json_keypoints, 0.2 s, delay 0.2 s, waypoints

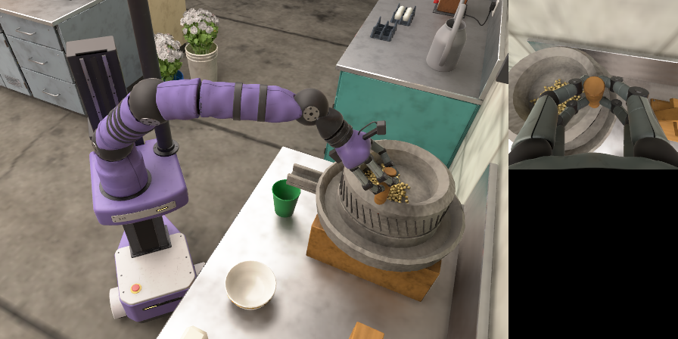R 539 587 385, 42 64 -64, 84 -54 1, 8, tips 20 -11 146, 18 14 146, -18 17 145, -18 -14 145. Camera 1017 95 1018, -67 24 -70, 33 94 1
{"arm": {"points": [489.0, 509.5, 462.2, 527.3, 594.4, 385.3, 551.2, 579.1, 385.6], "thumb": [19.5, -10.7, 146.2], "index": [18.4, 13.7, 146.3], "middle": [-18.4, 16.7, 145.4], "ring": [-18.4, -14.4, 145.2]}}

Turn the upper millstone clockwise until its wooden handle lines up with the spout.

{"arm": {"points": [412.8, 503.6, 461.8, 472.6, 575.8, 386.2, 486.8, 561.0, 386.1], "thumb": [18.2, 10.4, 135.1], "index": [18.4, -16.1, 129.3], "middle": [-18.4, -15.8, 129.8], "ring": [-18.4, 13.3, 131.2]}}
